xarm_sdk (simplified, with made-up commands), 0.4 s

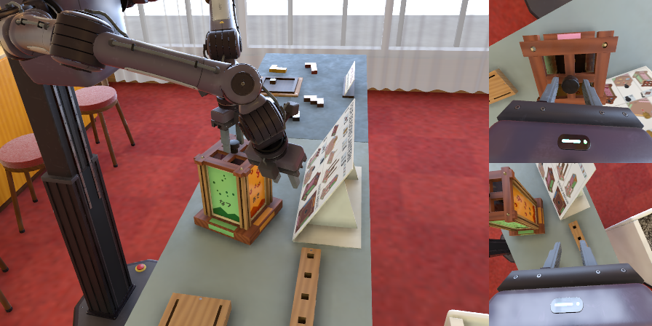R 669 -252 1134, 13 44 -89, 96 -28 0, 36. L 470 -5 1061, 0 0 -100, 42 91 0, 46. Base. Camera 828 -1044 1694, -25 80 -54, 96 27 -6
right.set_servo_cartesian([668.6, -252.5, 1133.8, 180.0, -27.0, 74.0])
right.set_gripper_position(278)
left.set_servo_cartesian([470.1, -4.9, 1061.1, 179.9, -0.1, 155.5])
left.set_gripper_position(358)
base.move(0.0, 0.0, 0.0)

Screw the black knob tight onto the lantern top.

right.set_servo_cartesian([668.6, -252.4, 1133.9, 180.0, -26.9, 74.0])
left.set_servo_cartesian([470.1, -4.4, 1061.4, 179.9, -0.1, 156.2])
left.set_gripper_position(211)
